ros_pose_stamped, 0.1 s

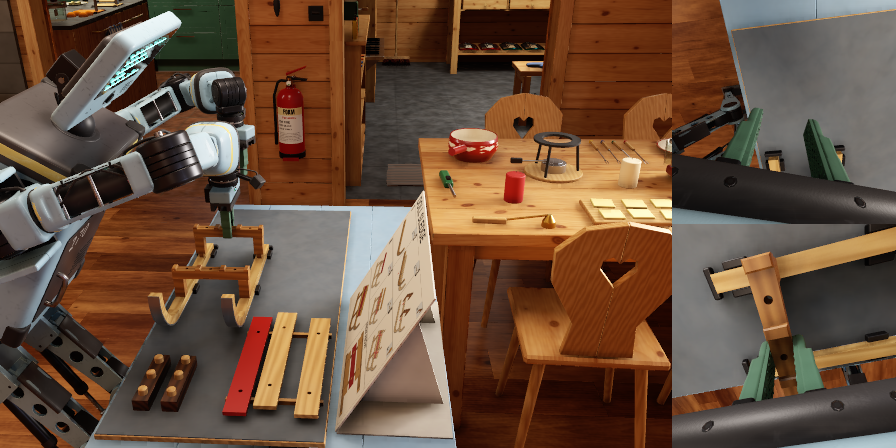R 407 93 102, 0 0 -100, -1 -100 0, 19. L 382 326 168, 0 -1 -100, 94 -34 0, 44. Base. Camera 746 -1314 777, -5 91 -42, 100 5 -1
right_pose: {position: {x: 0.4072, y: 0.0927, z: 0.1017}, orientation: {x: 1.000, y: -0.004, z: 0.000, w: 0.000}}
right_gripper: {position: 0.0191}
left_pose: {position: {x: 0.3821, y: 0.3261, z: 0.1681}, orientation: {x: 0.820, y: 0.572, z: -0.004, w: 0.002}}
left_gripper: {position: 0.0436}
base: {forward: 0.0000, left: 0.0000, turn_left: 0.000}

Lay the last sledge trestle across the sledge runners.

right_pose: {position: {x: 0.4071, y: 0.0926, z: 0.0968}, orientation: {x: 1.000, y: -0.004, z: 0.000, w: 0.000}}
right_gripper: {position: 0.0000}
base: {forward: -0.0001, left: -0.0001, turn_left: 0.000}
